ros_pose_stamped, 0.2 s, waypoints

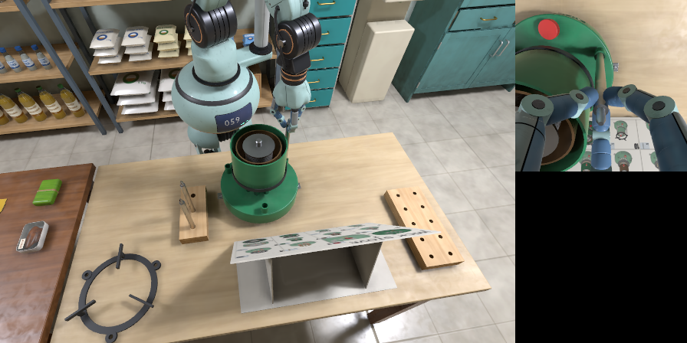R 335 56 241, 0 1 -100, 79 62 0, 8, tips 0 -12 146, 10 5 146, -11 6 146. Base. Camera 778 -304 766, -52 30 -80, 51 86 -1
pose: {position: {x: 0.3348, y: 0.0565, z: 0.2406}, orientation: {x: -0.438, y: -0.899, z: -0.005, w: 0.005}}
gripper: {position: 0.0076}
thumb: {thumb_x: 0.0000, thumb_y: -0.0117, thumb_z: 0.1455}
index: {index_x: 0.0096, index_y: 0.0054, index_z: 0.1461}
middle: {middle_x: -0.0110, middle_y: 0.0065, middle_z: 0.1458}
base: {forward: 0.0000, left: 0.0000, turn_left: 0.000}

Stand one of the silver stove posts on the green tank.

pose: {position: {x: 0.3350, y: 0.0565, z: 0.2355}, orientation: {x: -0.438, y: -0.899, z: -0.005, w: 0.004}}
gripper: {position: 0.0000}
thumb: {thumb_x: 0.0000, thumb_y: 0.0018, thumb_z: 0.1378}
index: {index_x: -0.0090, index_y: -0.0049, index_z: 0.1331}
middle: {middle_x: 0.0071, middle_y: -0.0041, middle_z: 0.1339}
